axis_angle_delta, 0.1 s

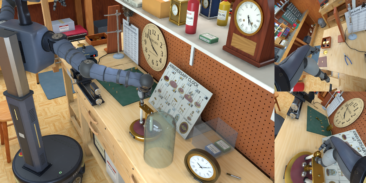R 87 -764 179, 1 0 -100, 85 53 1, 16, tips 14 25 124, 16 69 126, 6 43 74, -10 40 66, -21 39 60. L 540 175 457, 0 0 -100, -100 0 0, 96, tips 15 12 123, 21 -106 124, 4 -106 125, -13 -107 122, -28 -104 102. Base. Camera -1114 -1381 1111, 74 40 -54, 48 -88 0

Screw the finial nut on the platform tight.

right position: -0.1 0.0 0.0; rotation: 0.03 0.21 0.98 4.2; gripper: 1.6; thumb: -0.1 0.0 0.0; index: 0.0 -0.1 0.0; middle: 0.0 0.0 0.0; little: 0.0 0.0 0.0
left position: 0.0 0.1 0.0
base: 0.0 0.0 0.0
